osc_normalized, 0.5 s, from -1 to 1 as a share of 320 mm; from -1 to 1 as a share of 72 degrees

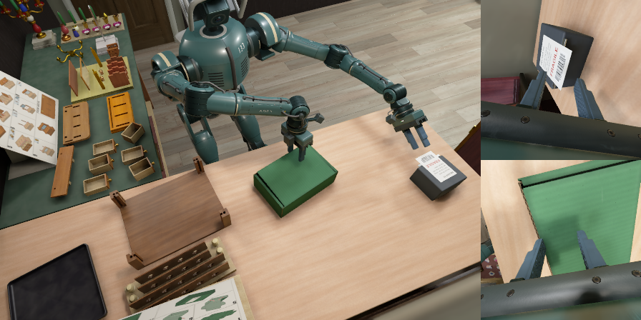R 510 28 112, 13 0 -99, 99 2 13, 48. L 737 425 102, 86 -9 -50, -50 6 -86, 42. Base. Camera 939 -449 968, -50 28 -82, 55 83 -5

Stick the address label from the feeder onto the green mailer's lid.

[0.024, -0.034, -0.090, 0.001, -0.004, -0.002, 0.34, 0.094, -0.008, -0.042, 0.003, -0.022, 0.000, 0.99, 0.000, 0.000, 0.000]
